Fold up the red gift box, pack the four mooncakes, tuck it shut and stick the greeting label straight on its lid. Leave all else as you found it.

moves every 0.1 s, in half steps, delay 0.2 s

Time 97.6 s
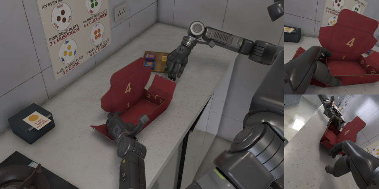C538 R538674506486598485433479429032t515524624i524570625m506570625r490540566l479539559e630645510 L486678441532555577584522450088t515505625i521403626m509399625r486400620l472405607e498653314

hold
Li500499500
Lt500499500
hold
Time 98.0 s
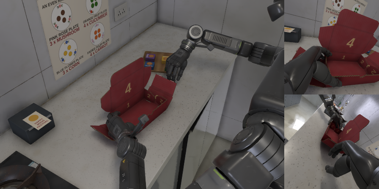C538 R538675506486598485433479429032t515524624i524570625m506570625r490540566l479539559e630645510 L486678441532555577584522450090t515506624i521402625m509399625r486400620l472405607e498653314

R500498498
Lt500499500i500499500
hold
hold
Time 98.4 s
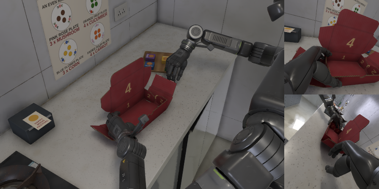C538 R538675506486598485433479429032t515524624i524570625m506570625r490540566l479539559e630645510 L486678441532555577584522450090t515506624i521402625m509399625r486400620l472405607e498653314

hold
R485484485504496496500 L498510500498500496500
R470470470506494494500 L498510500500500498500
R460462462510496493500
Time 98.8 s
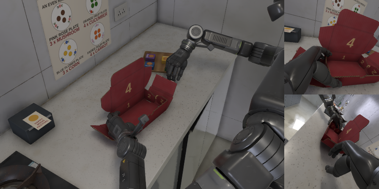C538 R537674505487598486433481428032t515524624i524570625m506570625r490540566l479539559e629645510 L486678442532555577583523450091t515507624i521401625m509399625r486400620l472405607e498653314

R462466462511496491500 L498508500
R462468460513498489500
R463472456515500487500
R461478454515500487500m500501500
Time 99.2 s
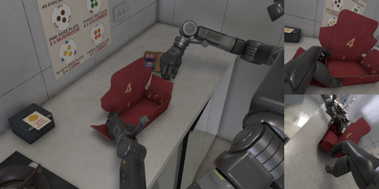C538 R529667497494600493434491425031t515524624i524570625m506570625r490540566l479539559e618642511 L486678442531554578583524450092t516507624i521401625m508400625r486401621l472405607e498654314

R461486454513500489500
R459494453513500491500
R461504454511500491500
R462514458m500502500e457498487
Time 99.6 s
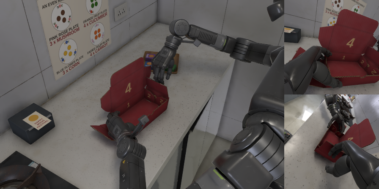C538 R522664489502600502434502425032t515523624i524570625m506570625r490540566l479539559e609640511 L486678442531554578583524450092t516507624i521401625m508400625r486401621l472405607e498654314

R466522460500500502500
R476530469495500512500
R487540479495500522500m500504501
R497550490504500526500
